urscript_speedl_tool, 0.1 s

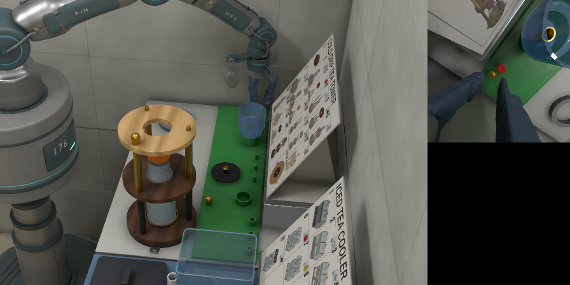R 153 1140 1621, -1 100 0, -97 -1 -25, 29. Base. Camera 1213, 1 63 78, 100 -2 0

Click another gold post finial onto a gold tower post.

speedl(in_tool([0.006, -0.011, 0.094, 0.00, 0.00, 0.00]), a=5)
rq_move(172)
set_base([0.000, 0.000, 0.00])
